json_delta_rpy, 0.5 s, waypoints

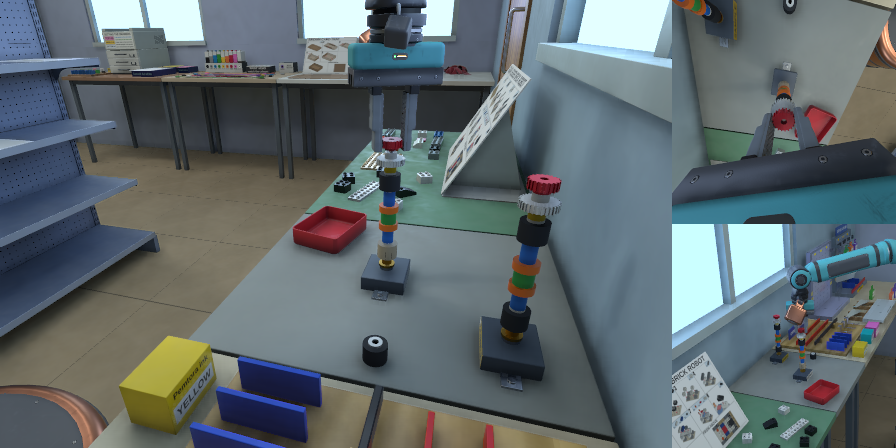R 647 408 219, 0 0 -100, -92 -39 0, 28. Camera 725 -127 351, -26 87 -43, 96 28 -2

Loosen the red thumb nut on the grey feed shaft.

{"arm": {"position": {"x": 0.1, "y": -1.4, "z": 2.5}, "rotation": {"roll": 0.1, "pitch": 0.1, "yaw": 70.9}, "grip": 0.22}}
